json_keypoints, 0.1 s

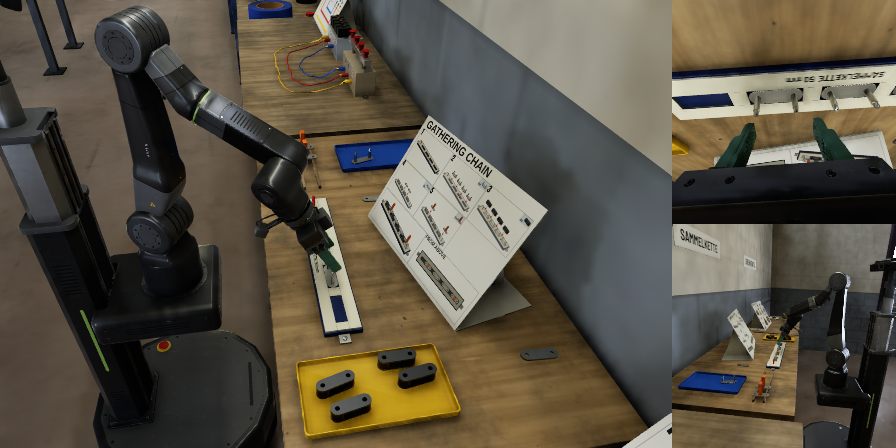R 440 -193 72, 48 2 -87, -3 100 0, 69. Base. Camera 301 -1015 793, 14 78 -61, 98 -17 0
{"arm": {"points": [381.7, -195.6, 176.7, 441.1, -237.8, 71.5, 438.6, -149.2, 71.9]}, "base": [0.0, 0.0, 0.000]}

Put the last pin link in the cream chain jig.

{"arm": {"points": [395.0, -169.2, 193.8, 459.1, -205.5, 88.6, 445.7, -114.9, 89.0]}}
